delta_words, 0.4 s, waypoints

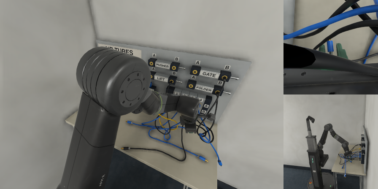R 262 540 410, 32 92 22, -15 28 -95, 25. Base. Head -63 37. Camera 1417, 0 60 80, 100 0 0

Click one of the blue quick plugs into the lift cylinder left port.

R right 1 down 9 away 5 tipaway 5 ccw 1 tipleft 4 B500500500 E501500
